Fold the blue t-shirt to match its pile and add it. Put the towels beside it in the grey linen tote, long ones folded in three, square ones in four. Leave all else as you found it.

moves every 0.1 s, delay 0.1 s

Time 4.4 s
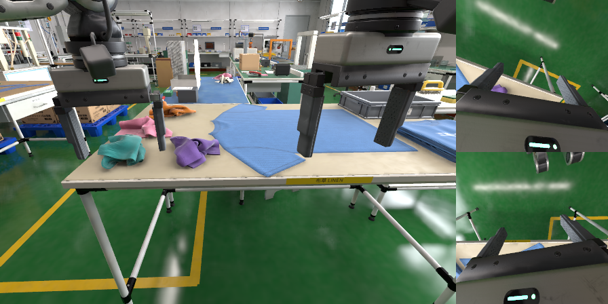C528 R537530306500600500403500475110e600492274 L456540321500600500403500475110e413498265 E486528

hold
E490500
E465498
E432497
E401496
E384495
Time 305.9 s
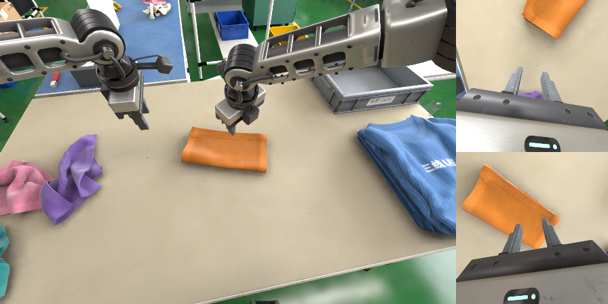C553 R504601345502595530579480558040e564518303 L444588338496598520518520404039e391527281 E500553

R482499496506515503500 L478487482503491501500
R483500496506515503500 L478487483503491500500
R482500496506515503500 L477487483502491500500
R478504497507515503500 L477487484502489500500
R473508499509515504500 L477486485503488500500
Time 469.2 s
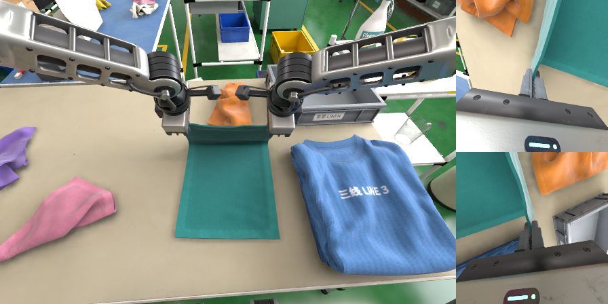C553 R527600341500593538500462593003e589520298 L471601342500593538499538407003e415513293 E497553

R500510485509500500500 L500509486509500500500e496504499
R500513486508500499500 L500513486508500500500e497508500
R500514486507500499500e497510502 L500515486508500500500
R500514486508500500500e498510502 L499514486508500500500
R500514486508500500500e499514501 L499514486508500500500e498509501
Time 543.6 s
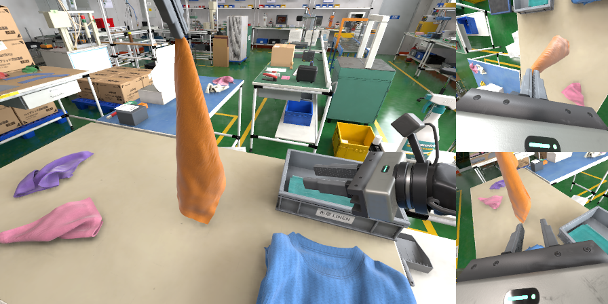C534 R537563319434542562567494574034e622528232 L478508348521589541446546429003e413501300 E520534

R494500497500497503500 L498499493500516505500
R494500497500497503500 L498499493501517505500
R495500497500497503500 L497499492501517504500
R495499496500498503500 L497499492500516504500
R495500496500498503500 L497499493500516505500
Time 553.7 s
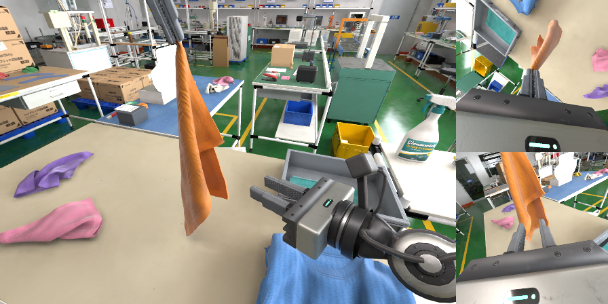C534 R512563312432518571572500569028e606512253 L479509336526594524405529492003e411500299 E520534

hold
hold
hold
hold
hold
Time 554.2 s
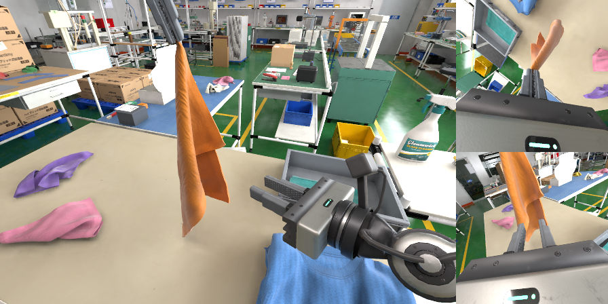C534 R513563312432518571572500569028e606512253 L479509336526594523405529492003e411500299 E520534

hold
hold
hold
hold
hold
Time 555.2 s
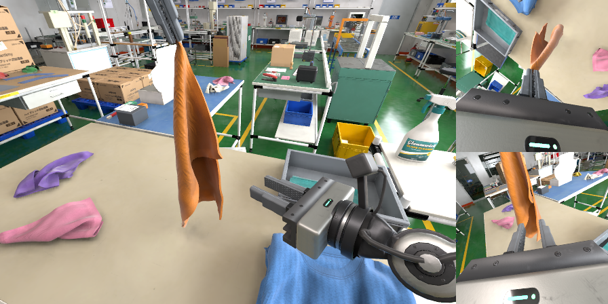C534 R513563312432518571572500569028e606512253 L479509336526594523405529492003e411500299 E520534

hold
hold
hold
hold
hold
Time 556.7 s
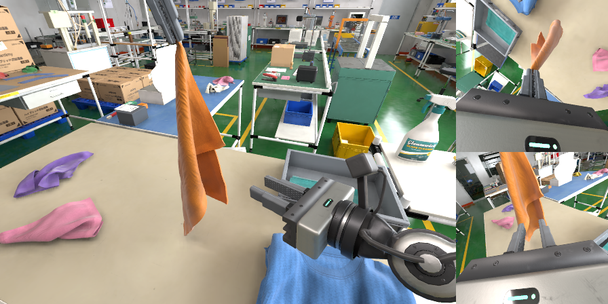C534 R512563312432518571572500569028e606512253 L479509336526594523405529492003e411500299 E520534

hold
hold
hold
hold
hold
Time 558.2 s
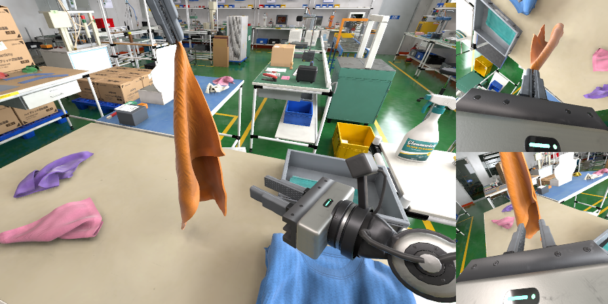C534 R512563312432518571572500569028e606512253 L479509336526594523405529492003e411500299 E520534

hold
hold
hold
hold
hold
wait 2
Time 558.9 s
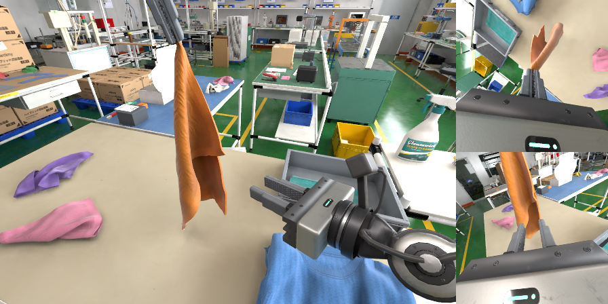C534 R512563312432518571572500569028e606512253 L479509336526594523405529492003e411500299 E520534

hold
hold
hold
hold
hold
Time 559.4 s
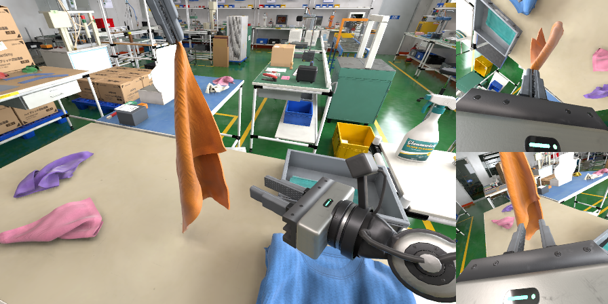C534 R512563312432518571572500569028e606512253 L479509336526594523405529492003e411500299 E520534

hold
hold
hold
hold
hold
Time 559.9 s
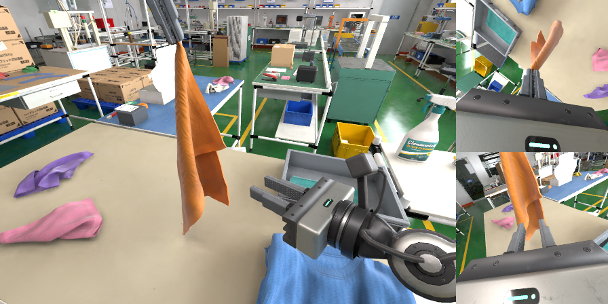C534 R512563312432518571572500569028e606512253 L479509336526594523405529492003e411500299 E520534

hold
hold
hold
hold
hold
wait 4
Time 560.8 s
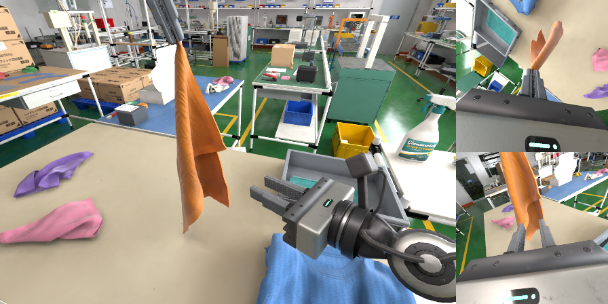C534 R512563312432518571572500569028e606512253 L479509336526594523405529492003e411500299 E520534

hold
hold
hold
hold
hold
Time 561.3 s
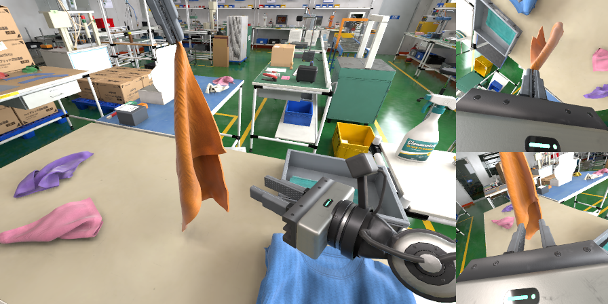C534 R512563312432518571572500569028e606512253 L479509336526594523405529492003e411500299 E520534

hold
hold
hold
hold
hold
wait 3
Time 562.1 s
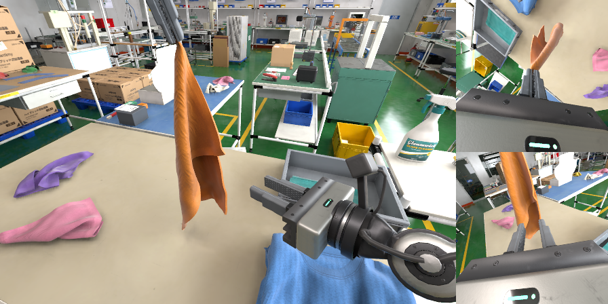C534 R512563312432518571572500569028e606512253 L479509336526594523405529492003e411500299 E520534

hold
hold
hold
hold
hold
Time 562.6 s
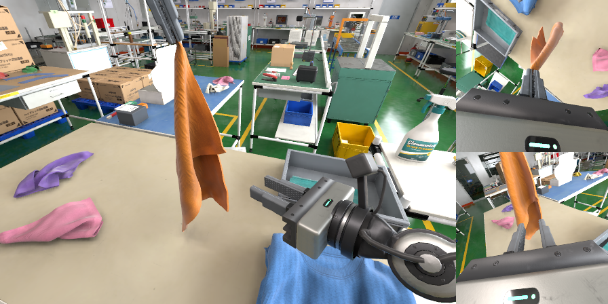C534 R512563312432518571572500569028e606512253 L479509336526594523405529492003e411500299 E520534

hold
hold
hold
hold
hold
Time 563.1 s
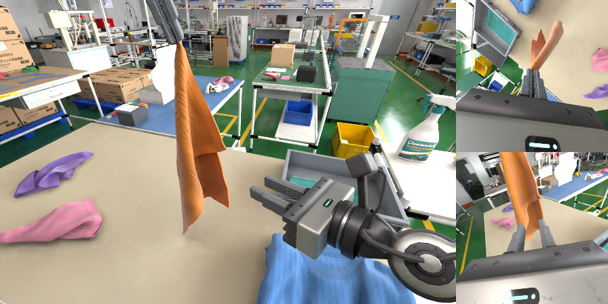C534 R512563312432518571572500569028e606512253 L479509336526594523405529492003e411500299 E520534

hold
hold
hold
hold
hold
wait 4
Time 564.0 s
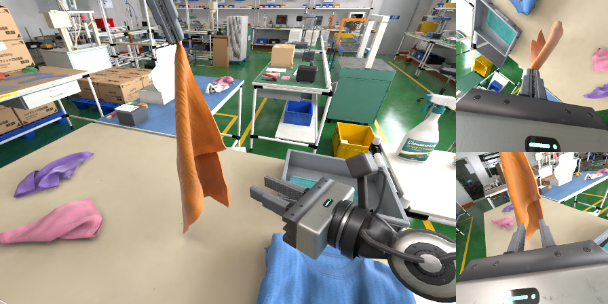C534 R512563312432518571572500569028e606512253 L479509336526594523405529492003e411500299 E520534

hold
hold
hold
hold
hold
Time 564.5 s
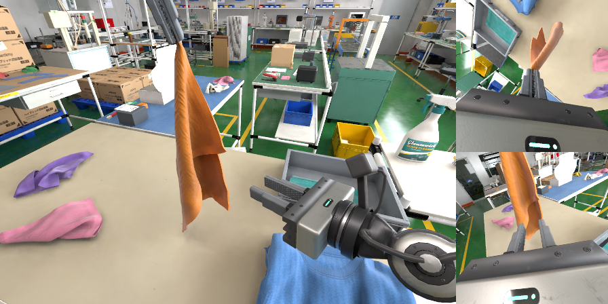C534 R512563312432518571572500569028e606512253 L479509336526594523405529492003e411500299 E520534

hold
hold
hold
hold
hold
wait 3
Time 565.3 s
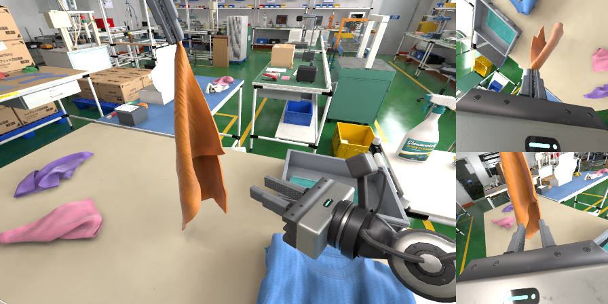C534 R512563312432518571572500569028e606512253 L479509336526594523405529492003e411500299 E520534

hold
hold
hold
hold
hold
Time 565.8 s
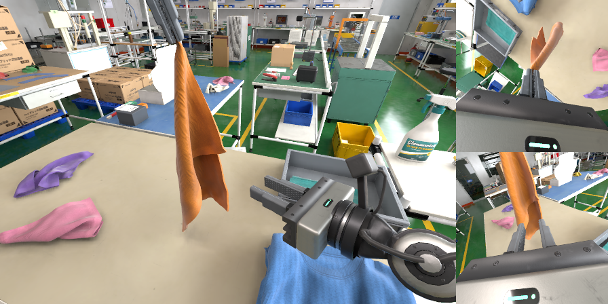C534 R512563312432518571572500569028e606512253 L479509336526594523405529492003e411500299 E520534

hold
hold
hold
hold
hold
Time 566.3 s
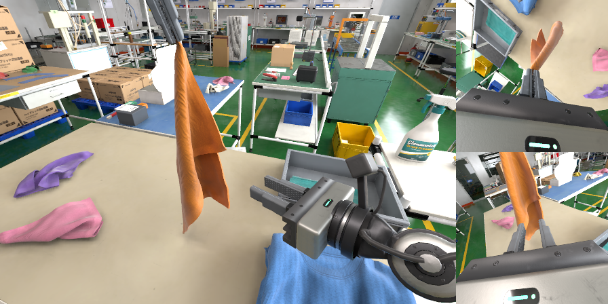C534 R512563312432518571572500569028e606512253 L479509336526594523405529492003e411500299 E520534

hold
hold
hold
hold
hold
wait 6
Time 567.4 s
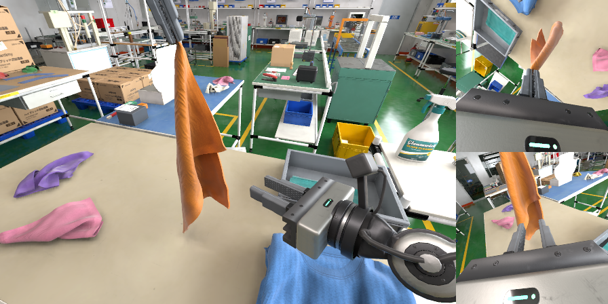C534 R512563312432518571572500569028e606512253 L479509336526594523405529492003e411500299 E520534

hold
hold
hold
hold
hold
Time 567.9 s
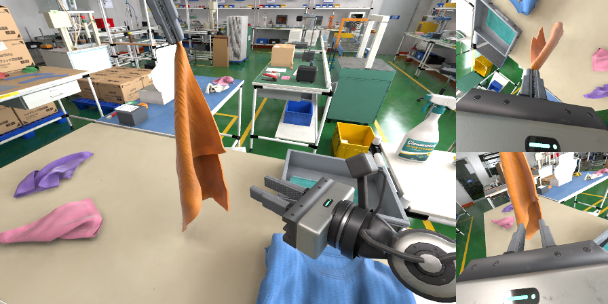C534 R512563312432518571572500569028e606512253 L479509336526594523405529492003e411500299 E520534

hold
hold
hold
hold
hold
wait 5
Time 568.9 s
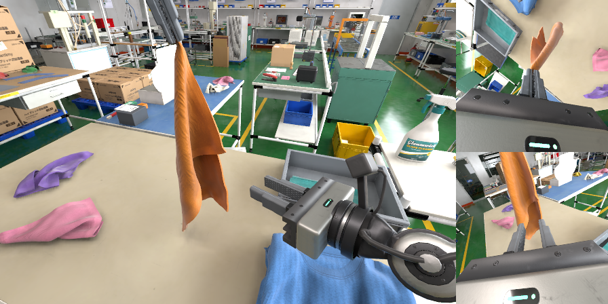C534 R512563312432518571572500569028e606512253 L479509336526594523405529492003e411500299 E520534

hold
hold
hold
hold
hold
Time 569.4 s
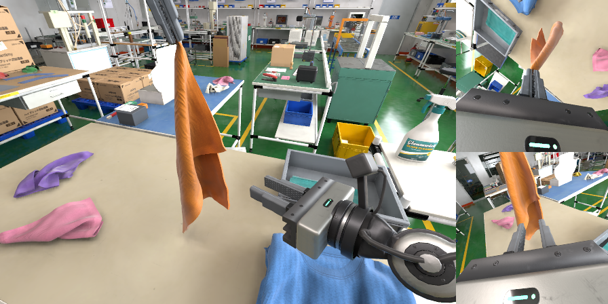C534 R512563312432518571572500569028e606512253 L479509336526594523405529492003e411500299 E520534

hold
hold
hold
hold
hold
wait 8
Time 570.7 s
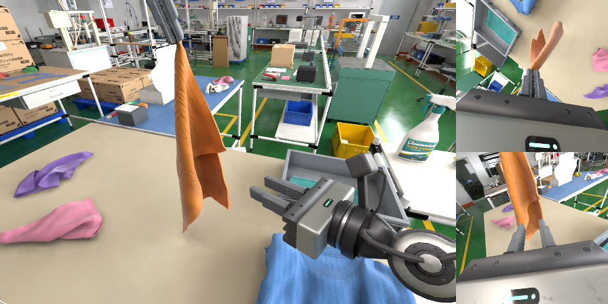C534 R512563312432518571572500569028e606512253 L479509336526594523405529492003e411500299 E520534

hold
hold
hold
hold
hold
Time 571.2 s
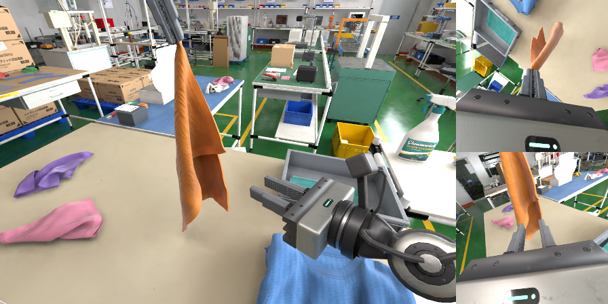C534 R512563312432518571572500569028e606512253 L479509336526594523405529492003e411500299 E520534

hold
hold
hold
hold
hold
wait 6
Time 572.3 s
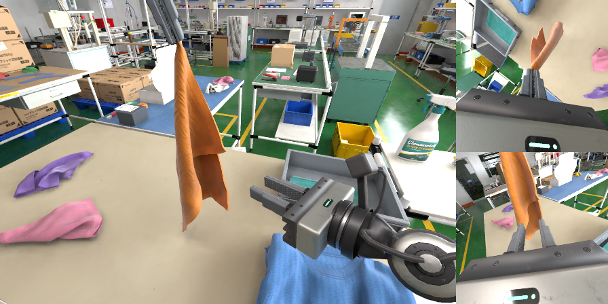C534 R512563312432518571572500569028e606512253 L479509336526594523405529492003e411500299 E520534

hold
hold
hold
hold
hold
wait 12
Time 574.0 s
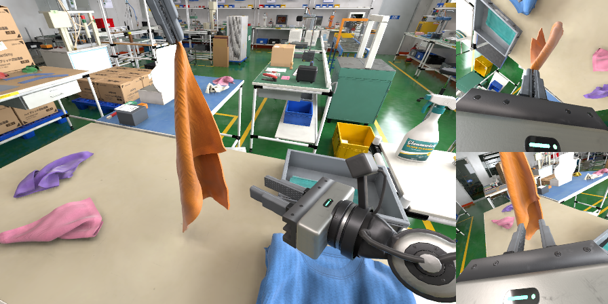C534 R512563312432518571572500569028e606512253 L479509336526594523405529492003e411500299 E520534

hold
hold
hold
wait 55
R495496513498494497500
R491492525497487495500
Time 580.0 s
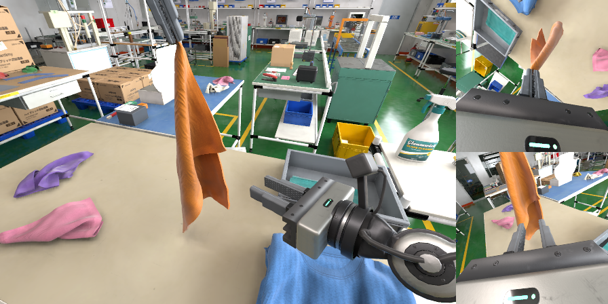C534 R512563312432519570572500570028e606511253 L479509336526594523405529492003e411500299 E520534

R489491531496484494500
R490492530495484494500
R491492530495484494500 L500500500
R493493529496486494500
R493496522498491496500
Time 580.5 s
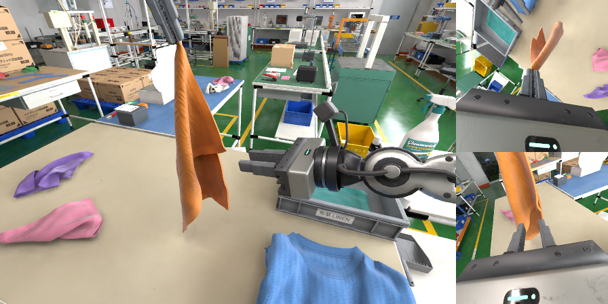C534 R507558328418532547549500587028e605531258 L479509336526594524405529492003e411500299 E520534

R489499513
R488501509
R489502508
R493501506
hold
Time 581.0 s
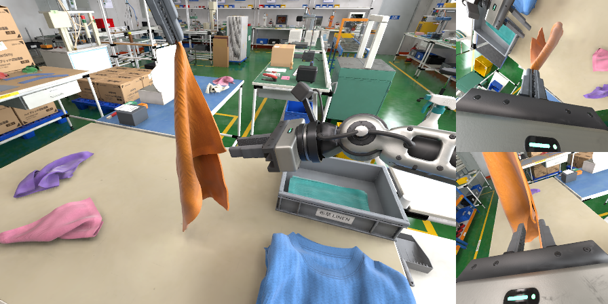C534 R501558335416534542544499590028e600533263 L479509336526594524405529492003e411500299 E520534

hold
hold
hold
R491504504
R483508507
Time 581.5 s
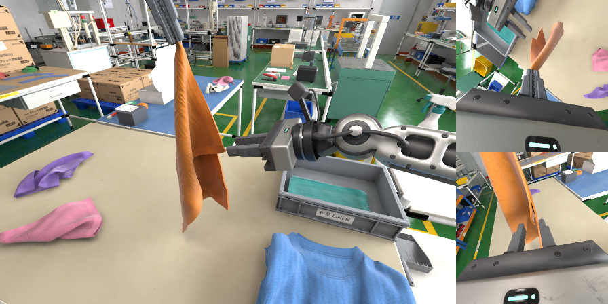C534 R500558336416534542545499590028e599533264 L479509336526594524405529492003e411500299 E520534

R478510509
R480508509
R488505505
hold
hold
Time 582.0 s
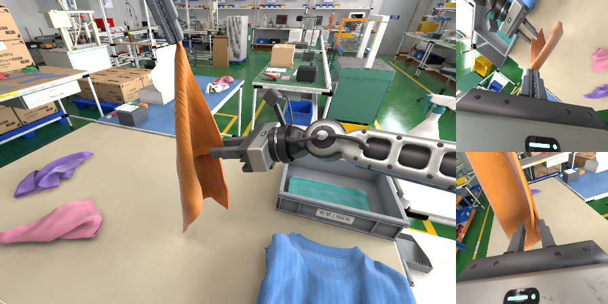C535 R492562339416534542544499590028e592535269 L479509336526594523405529492003e411500299 E520534

hold
R500500500500500500484
hold
hold
hold
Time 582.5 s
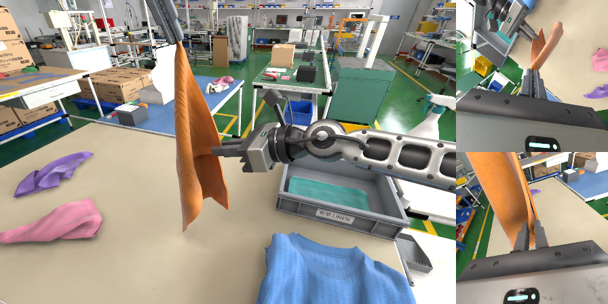C534 R492562339416534542544499590012e592535268 L479509336526594523405529492003e411500299 E520534

R500500500500500500488
hold
hold
hold
hold
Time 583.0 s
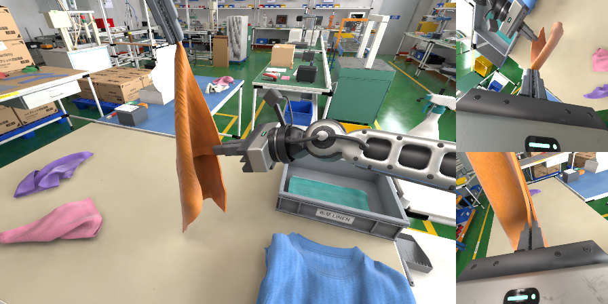C534 R492562339416534542544499590003e592535268 L479509336526594523405529492003e411500299 E520534

hold
hold
hold
hold
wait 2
R503497496498500498500 L497500500498495499500
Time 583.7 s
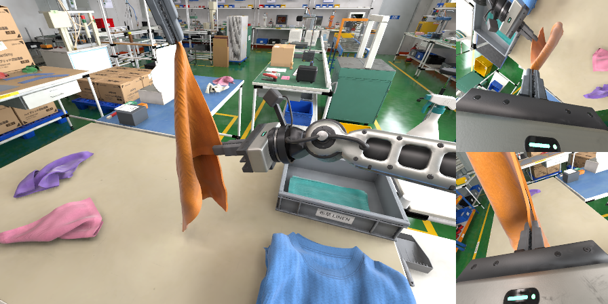C534 R492562339416534542544499590003e592535268 L479509336526594523405529492003e411500299 E520534

R506494491497499495500 L495500499496491498500
R507492489497499494500 L493500498496489497500
R507493489497499494500 L493500498496489497500
R508493490497499494500 L494500498495489498500
R508493490497499494500 L494500498495489498500
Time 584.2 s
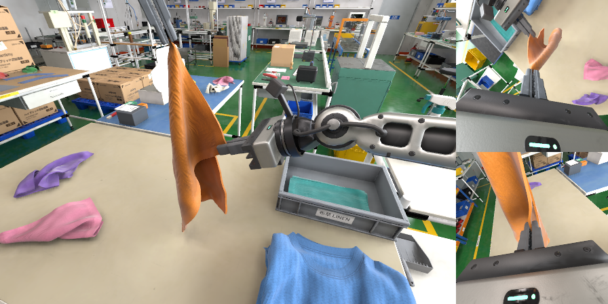C534 R496558334419544539543500590003e595524266 L476509335526594521409532473003e409501298 E520534

R507492490497499494500 L494500498495489498500
R507492489497499493500 L493500498495489497500
R506491489496499492500 L491500498495489498500
R505489489496498491500 L490500497494489498500
R504488488496498491500e494474494 L490500496494489498500
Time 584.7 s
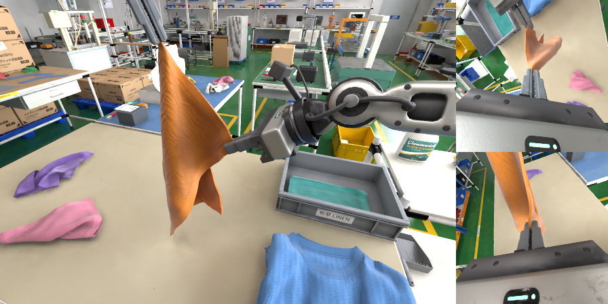C534 R499553328425557534541500591003e595512263 L472509334526595517418532452003e407501297 E520534

R504488488496499491500 L489501496494489498500
R504488488496499491500 L489500495494489498500
R505488488496498490500 L490500495494489498500
R505487489496498490500 L490501496494489499500
R504487489496498491500 L489501496494489499500
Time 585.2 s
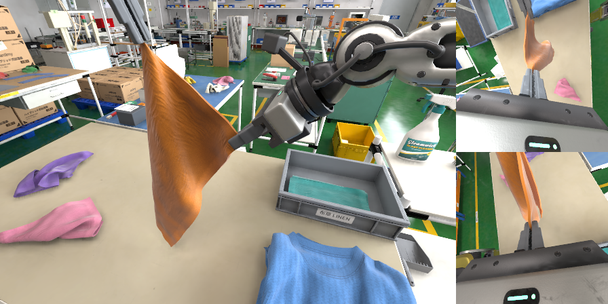C534 R502546322436571528539499592003e591500260 L466509332527596512431528434003e404503295 E520534

R502487487495498490500 L489502495494489499500
R501487487495499489500 L489503493494490500500
R500486487496499489500 L489504493494491501500e493500494
R500487487496498489500 L490503493494491500500
R500486487495498489500 L490503492494490500500
